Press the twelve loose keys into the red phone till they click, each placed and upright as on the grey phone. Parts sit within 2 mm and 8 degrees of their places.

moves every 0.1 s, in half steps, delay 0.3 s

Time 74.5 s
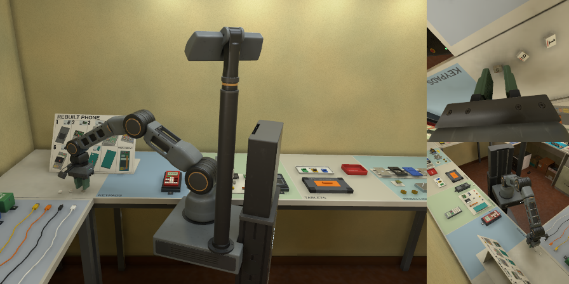C521 R364681569500600500402500520024e437595546

R500502500
hold
R500500500500500500476
hold
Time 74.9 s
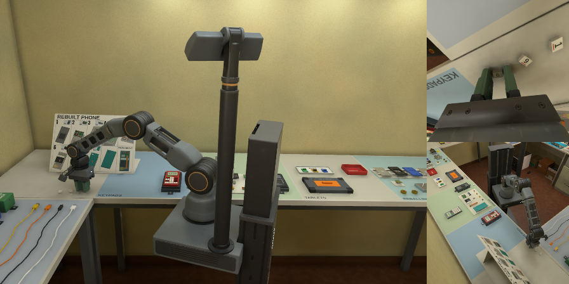C521 R364683569500600500402500520024e436596546

hold
hold
hold
hold
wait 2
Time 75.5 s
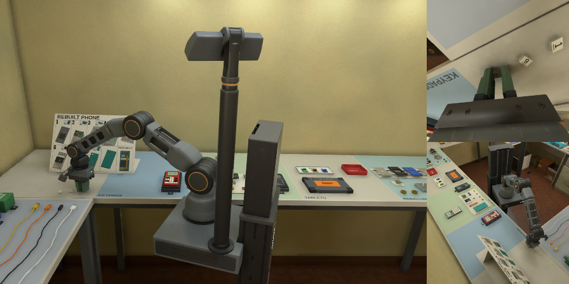C521 R364683569500600500402500520016e436596546

R500488500
R500474500
R503446501501502502500
R509426501500510500500
R534432507500536500500
R564456514500564500500
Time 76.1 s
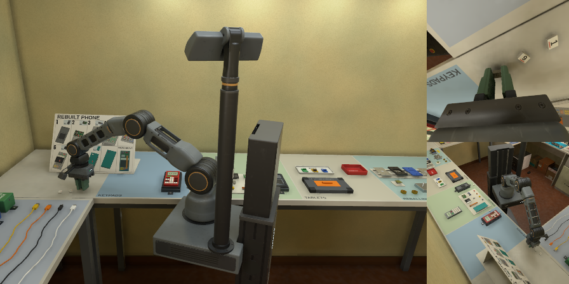C521 R364680569500600500402500520016e437595546

R598478521498586501500
R620492524497598499500
R634500526499604498500
R638500526499606498500
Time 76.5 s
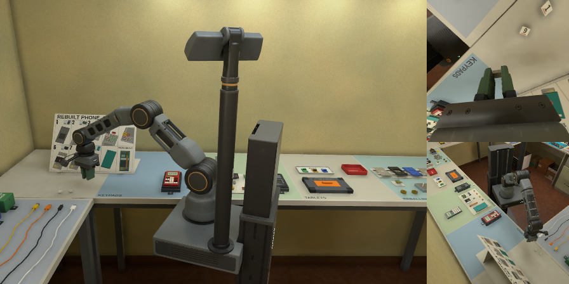C521 R373668571499600500414499551016e444585545

R641500527499606498500
R641500527499604498500
R639502528499604498500
R639500528499606498500
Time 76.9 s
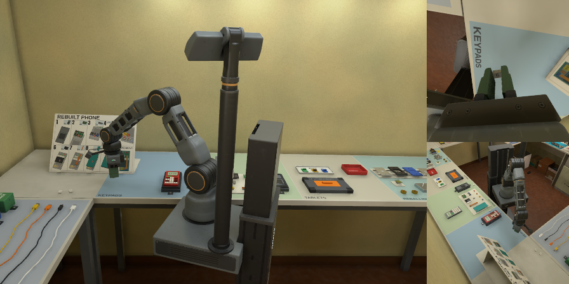C521 R401667577499600500472500596016e461571545

R640500530499606498500
R640500530501606497500
R636506527501606497500
R632514526499604498500
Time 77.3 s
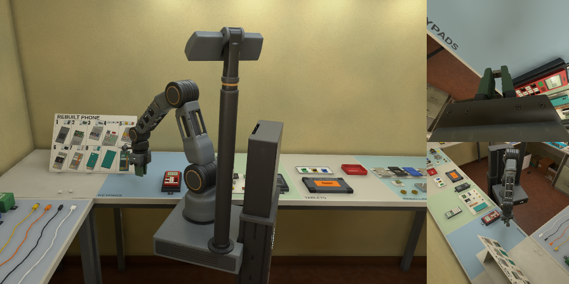C521 R426667582499600499538501593016e478563542

R607522522499592498500
R577524516499574498500
R541518509501544497500
R517508505502518499500
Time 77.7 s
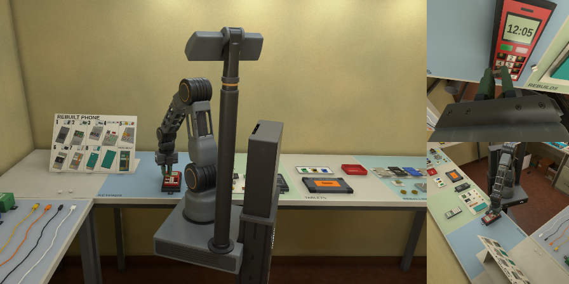C521 R458669589499600499594501533016e490560539

hold
hold
hold
hold
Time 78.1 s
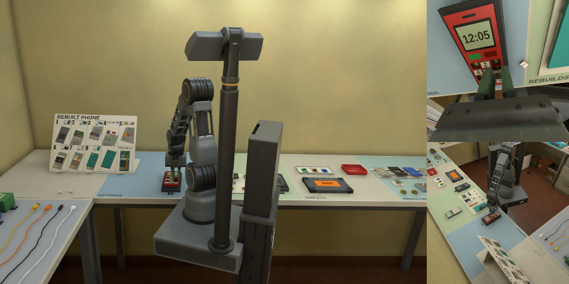C521 R465672590500600500600500505016e492560540

hold
R500506500
R498512501
R498514501
R500514500
R501514497
R500514500
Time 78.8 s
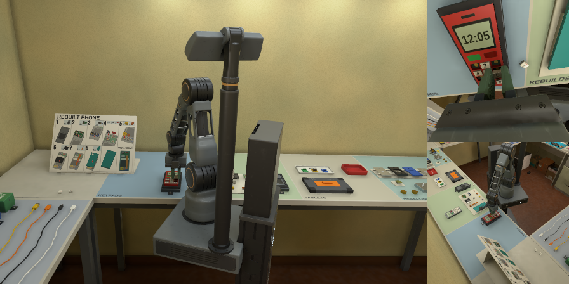C521 R465674590500600500600500506016e491560541

hold
hold
R498504501499500498500
R498500501499500498510
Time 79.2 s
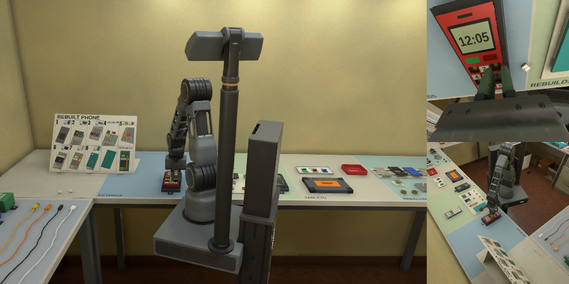C521 R465676590500600500600500506016e491560543

R498498501500500500508
hold
hold
R500500500
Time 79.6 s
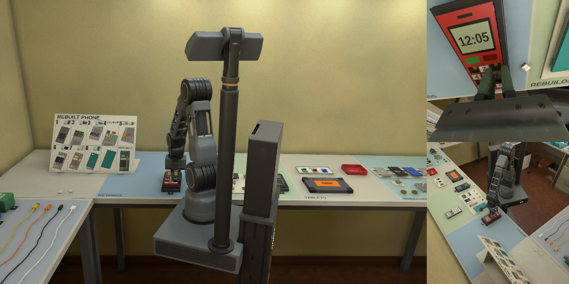C521 R465676590500600500600500506016e490561543

hold
hold
R500494500
R500488500500500500476
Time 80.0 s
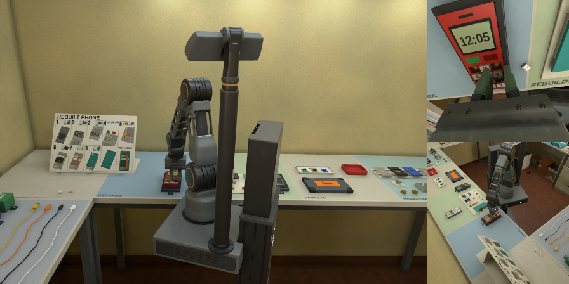C521 R465676590500600500600500506024e491560543

hold
hold
R501500502
hold
hold
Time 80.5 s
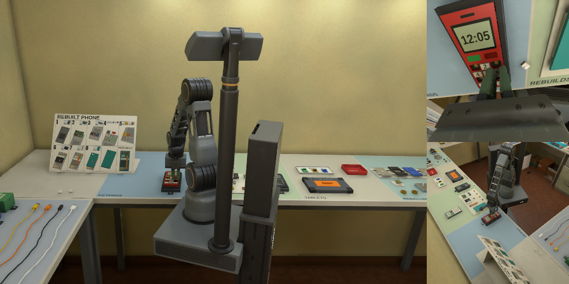C521 R465674590500600500600500506006e491560541

hold
R500506500
R500514500
R500524500
R500526500
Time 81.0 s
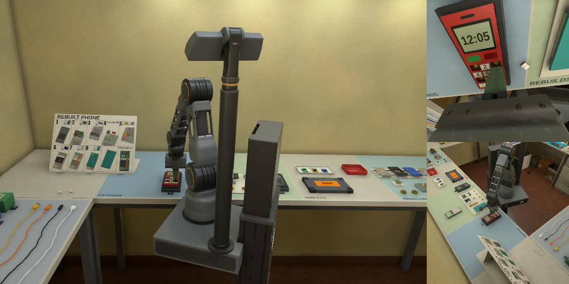C521 R465674590500600500600500506000e491560541

R498526501
hold
hold
R500514500
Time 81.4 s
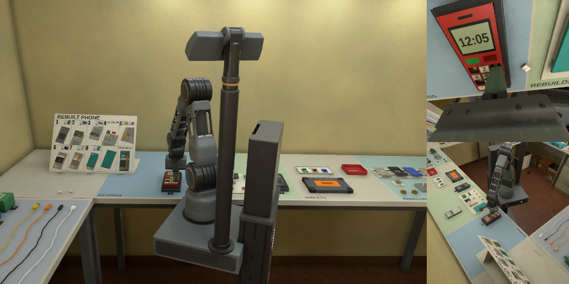C521 R465676591499600500600501506000e490560543

R501498502
R506474504499502498500
R518452509500506500530
R549458519500512500500
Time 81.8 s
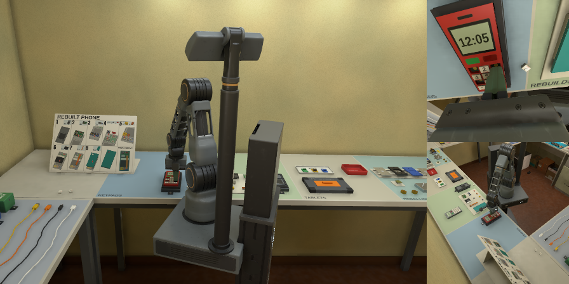C521 R465676591500600500600500506000e490561543

R578478530500516500500
R602494537500520500500
R616498536500522500500
R625500531499524498500
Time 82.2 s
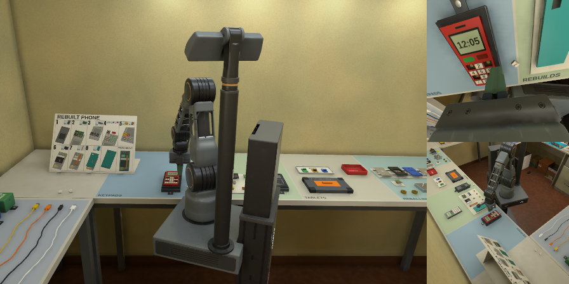C521 R470669593500600500600500501000e494559538

R625502524501524497500
R628502515501522497500
R630500508501522497500
R629500500499522498500
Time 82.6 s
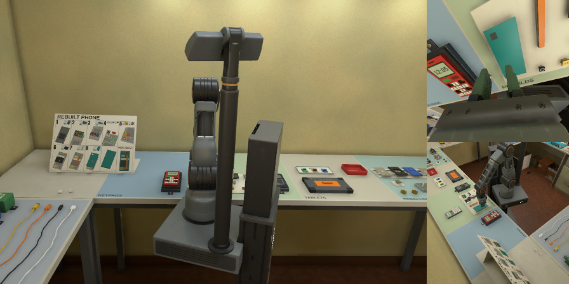C521 R496668601499600499599501484030e499559540

R628502490499522498500
R627500481499522498500
R626500471499524498500
R625500463499524498500
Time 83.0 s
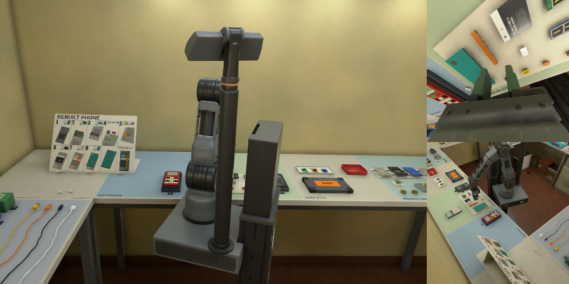C521 R523668602499600500595501468030e505560543

R622502456501522497500
R617502447501522497500
R614502439499522498500
R609506435499522498500
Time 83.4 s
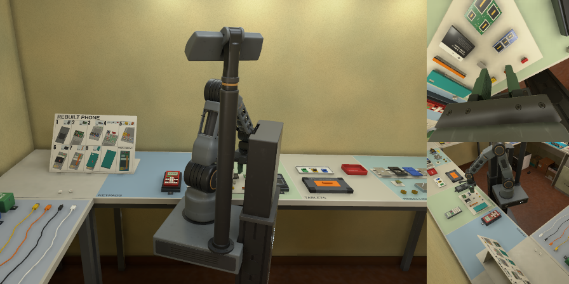C521 R549668596499600500588500453030e513561544

R602514433499522498500
R580522443499520498500
R557526457499516498500
R530520477499510498500
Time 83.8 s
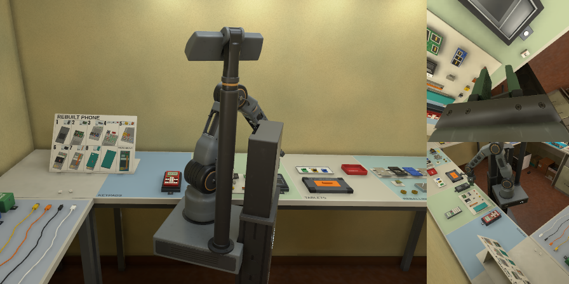C521 R572669584500600500579501439030e522563543

R511508490
hold
R500500500
hold
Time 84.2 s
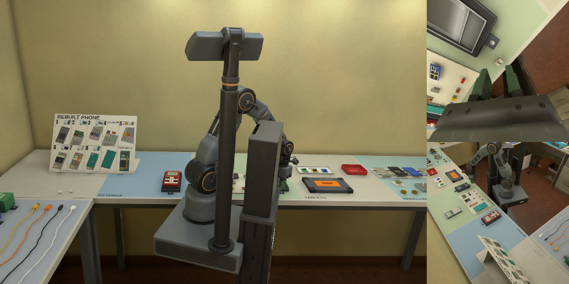C521 R582673577500600500573500432030e530566543

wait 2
R500504500500526500500
R500508500501554502500
R500514500501580502500
R503516501500594500500
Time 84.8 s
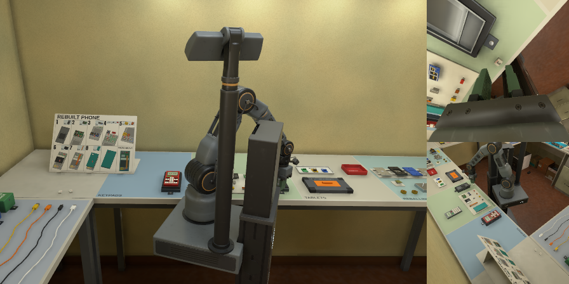C521 R583673576500600500573500432030e530566543

R503516501500590500500
R502514499500574500500
R500508500500546500500
R500504500500520500500
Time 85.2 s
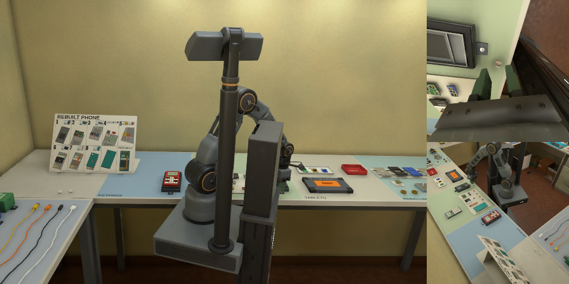C521 R583676577500600500529500404030e532567544

hold
hold
hold
hold
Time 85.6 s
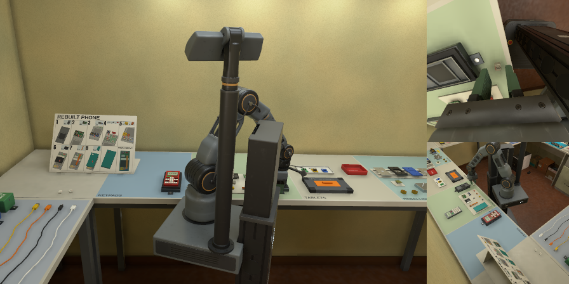C521 R583678577500600500493500400030e533568544

hold
R500506500500500500490
R500514500
R500520500500502500500
R500522500
R500520500
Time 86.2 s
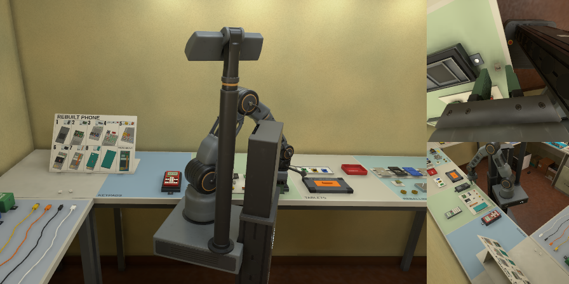C521 R583678577500600500493500400030e533568544

R500514500
R498508501
hold
hold
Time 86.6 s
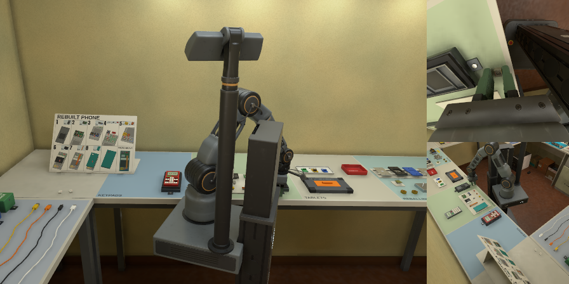C521 R583683577500600500492500400020e536570546

R500500500500500500480
hold
hold
hold
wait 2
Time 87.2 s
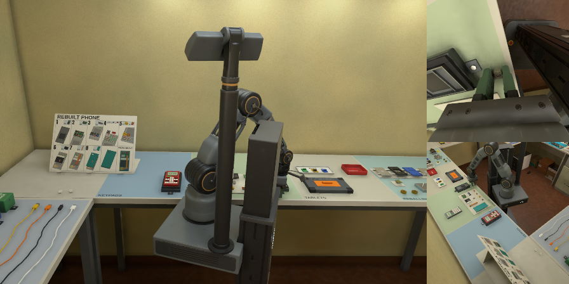C521 R583684577500600500492500400020e536570546

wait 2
R500488500
R500474500
R500446500500498500500
R495426504500492500500
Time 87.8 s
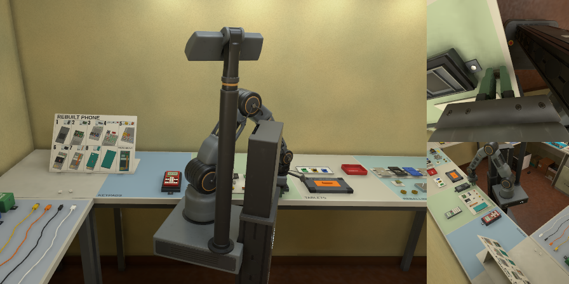C521 R583684577500600500492500400012e536570546

R476430517500470500500
R453450535498446501500
R423474554498424501500
R401492564500412500500
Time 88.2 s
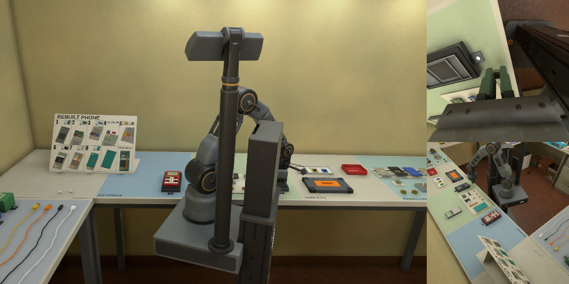C521 R583673577500600500494500400012e530566543

R389500564501406502500
R384502561501404502500
R379500555501404502500
R375500548501404502500
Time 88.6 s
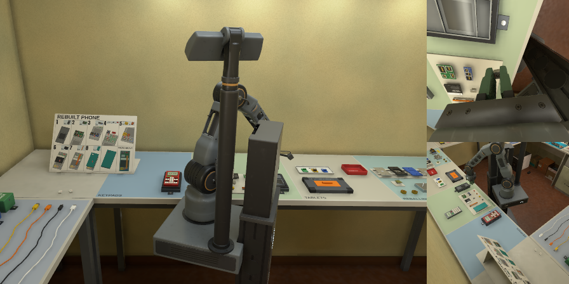C521 R568667587501600499543499410012e520563542

R372500540501406502500
R371502532501406502500
R369502524501404502500
R368502516501404502500
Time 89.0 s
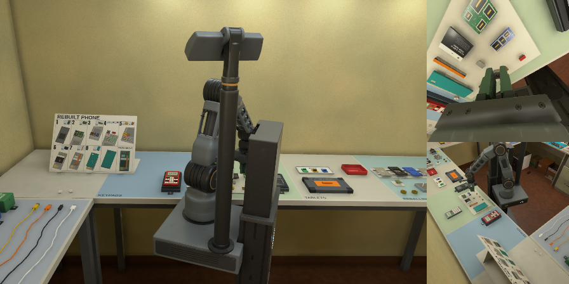C521 R546667597500600499587499451012e511561543

R367500508501404502500
R367500500501404502500
R366500492501406502500
R368502485501406502500
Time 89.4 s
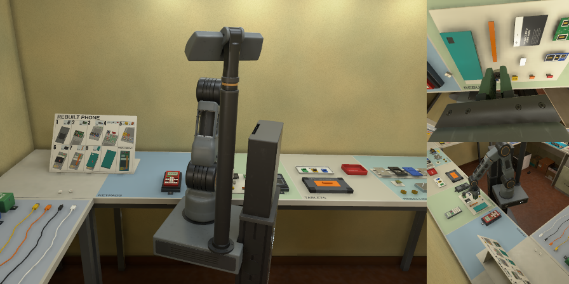C521 R515667603501600500596500526012e504560541

R371510477499406503500
R378518472499406503500
R400526475501416502500
R430528480501434502500
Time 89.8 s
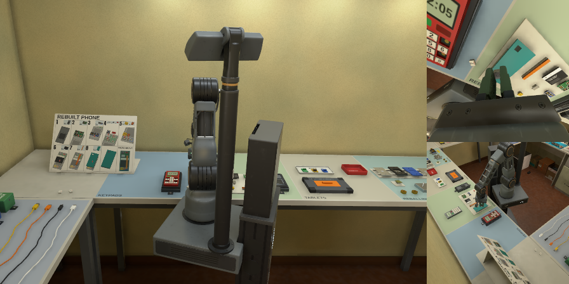C521 R488667601501600500557499582012e498559540

R462520488501462502500
R483508495500484500500
hold
hold
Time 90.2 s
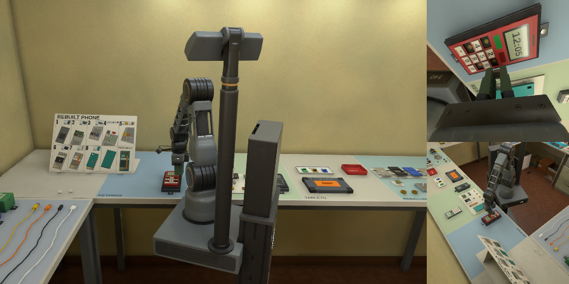C521 R467671595500600500501500600012e492560542

R501502502
hold
hold
hold
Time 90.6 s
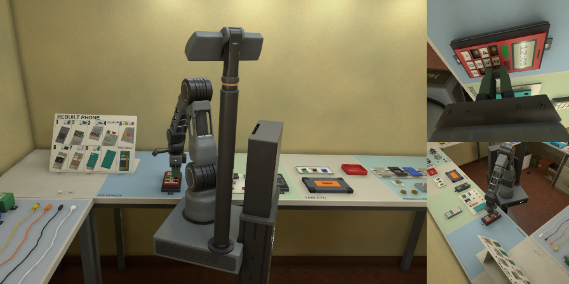C521 R465672594500600500494500600012e491560543

R500504500
R501510502
R501514502
R500514500
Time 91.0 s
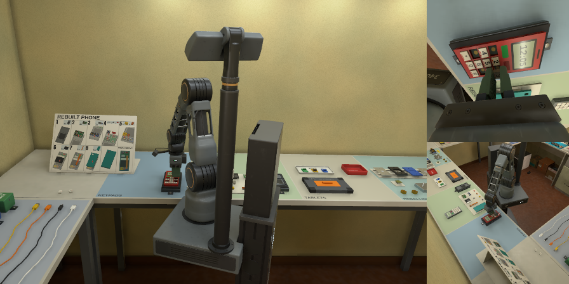C521 R465673595500600500494500600012e491561543

R500514500
R500514500
hold
hold
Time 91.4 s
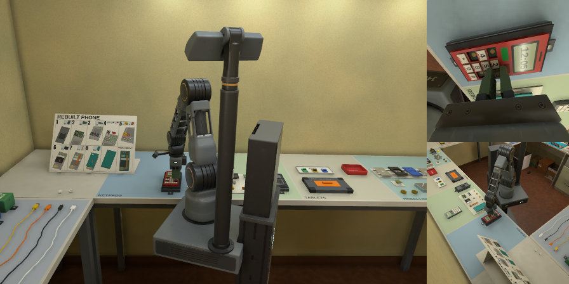C521 R465675595500600500494500600012e490561545

R501510502500500500500
hold
hold
R500504500
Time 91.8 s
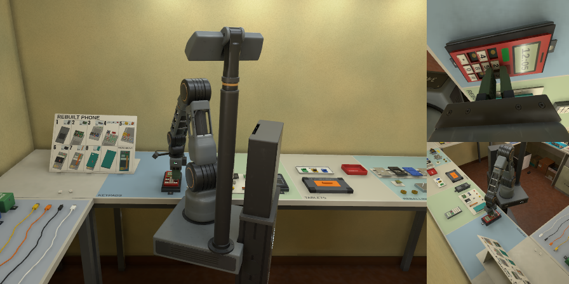C521 R465676595500600500494500600012e490561546

R500500500502500499510
R501498502500500500508
hold
hold
hold
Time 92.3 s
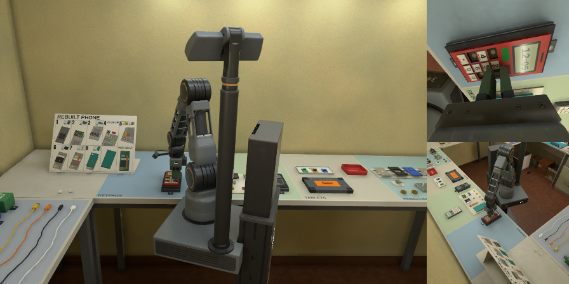C521 R465676595500600500494500600012e490561546

R500500500
hold
R500494500
R500488500500500500480
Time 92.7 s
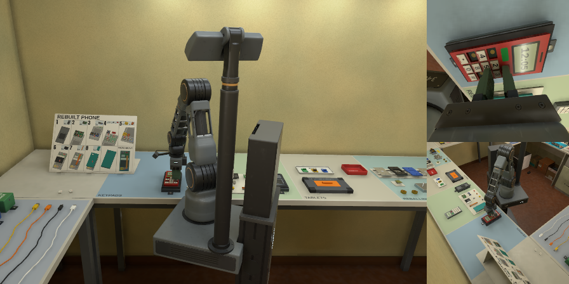C521 R465676595500600500494500600020e490561546

hold
hold
R500500500
hold
hold
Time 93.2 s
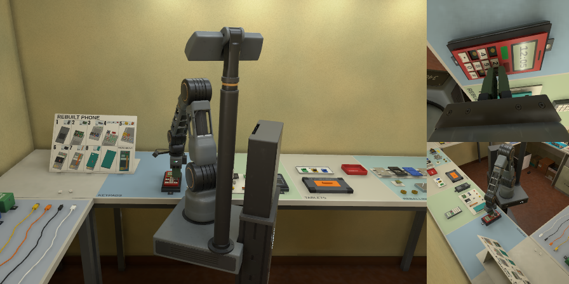C521 R465674595500600500494500600002e490561544

R500508500
R497514499
R497522499
R500526500
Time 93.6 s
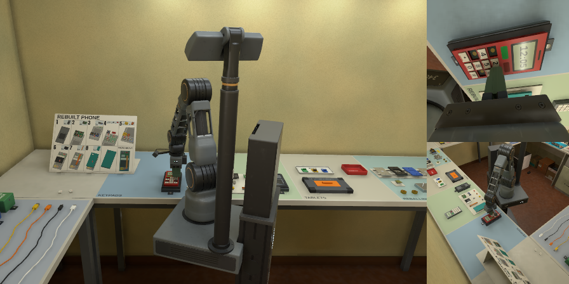C521 R465674595500600500494500600000e490561544

R500526500
hold
R500526500499500498500
hold
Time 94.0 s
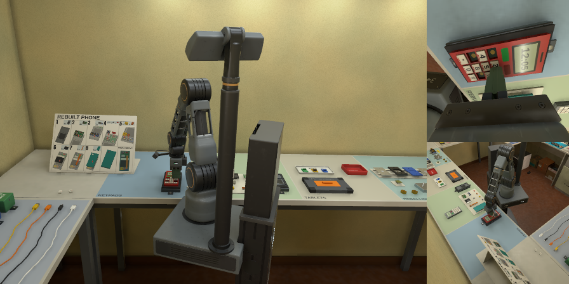C521 R465676595499600500494500600000e490561546

hold
R500514500
R500502500499498498500
R505488496499490498500
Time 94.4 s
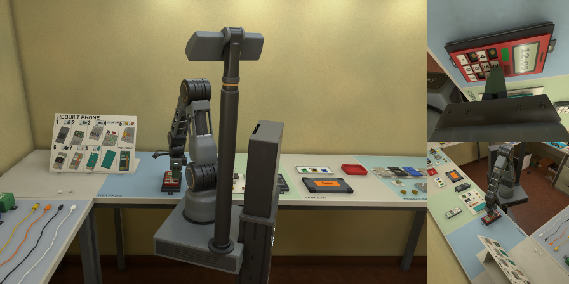C521 R465676595499600500494500600000e490561546

R516474492500478500530
R540476480500448500500
R561492468500422500500
R565504467500416500500
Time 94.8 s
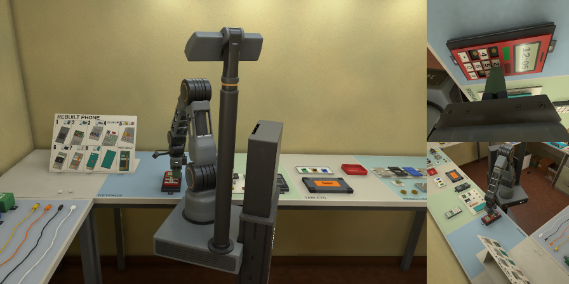C521 R466674594500600500489500599000e490561545

R556508472500426500500
R534506482500454500500
R513504494500480500500
R502502499
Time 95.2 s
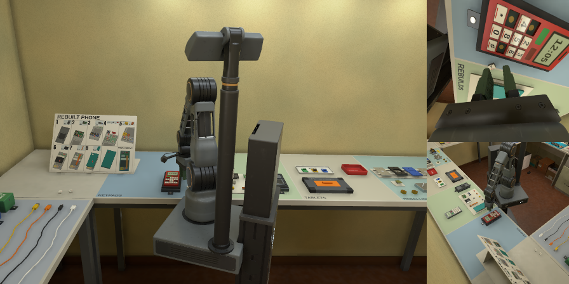C521 R478673589500600500441500581026e495559537

hold
hold
hold
hold
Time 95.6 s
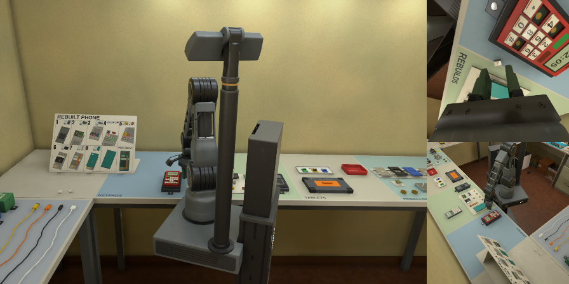C521 R481673587499600500430500571030e497559535

R500512500500500500494
R500524500
R500536500
R500540500
R500534500
R500524500
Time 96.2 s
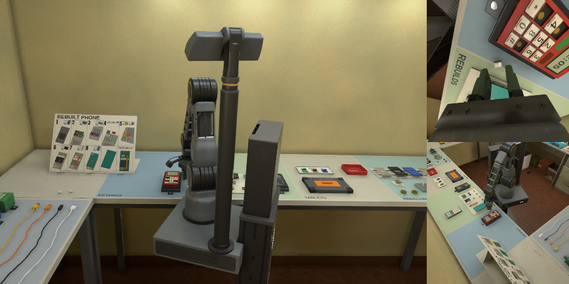C521 R481676587499600500430500571026e496559538

R499514498
hold
R500502500
R500500500502500499476
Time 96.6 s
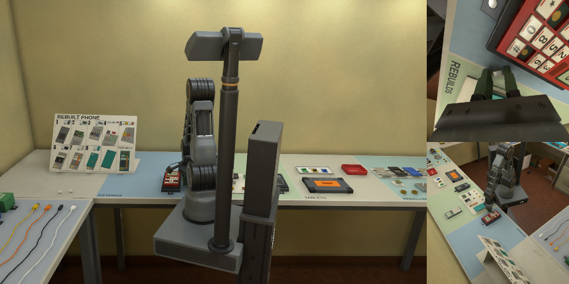C521 R481683587499600499430500571024e494561545

hold
R500500500
hold
hold
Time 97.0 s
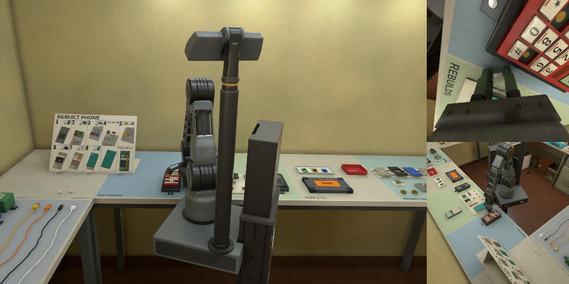C521 R481684587500600500430500572024e494561546

hold
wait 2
R500490500
R500474500
R498450501
